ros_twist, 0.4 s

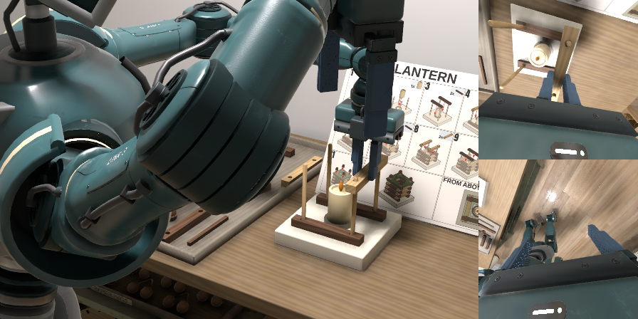R 312 -279 507, 0 0 -100, 0 -100 0, 110. L 562 208 156, -1 1 -100, 67 -74 -1, 19. Base. Camera 17 -953 799, 23 87 -44, 96 -26 -1

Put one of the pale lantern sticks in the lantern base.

right_twist: {linear: {x: 0.000, y: 0.000, z: 0.000}, angular: {x: 0.00, y: 0.00, z: 0.00}}
right_gripper: {position: 0.110}
left_twist: {linear: {x: -0.002, y: 0.001, z: -0.157}, angular: {x: 0.00, y: 0.00, z: 0.00}}
left_gripper: {position: 0.000}
cmd_vel: {linear: {x: 0.000, y: 0.000}, angular: {z: 0.000}}
